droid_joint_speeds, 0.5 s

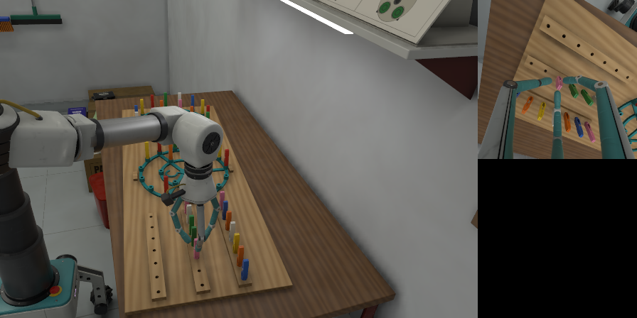R joints 73 65 -89 98 81 -77 -56, 547 -431 85, -1 0 -100, 0 100 0, 28, tips 0 -20 199, 18 10 199, -17 10 199. Torso joints 490. Base. Camera 436 -1111 769, 24 81 -54, 97 -24 7

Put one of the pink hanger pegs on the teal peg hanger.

[-0.01, 0.00, 0.00, -0.01, -0.01, 0.01, 0.00, 0.85, 0.000, 0.000, 0.000, -0.003, -0.001, 0.000, 0.004, -0.002, 0.001, 0.000, 0.000, 0.000, 0.000]
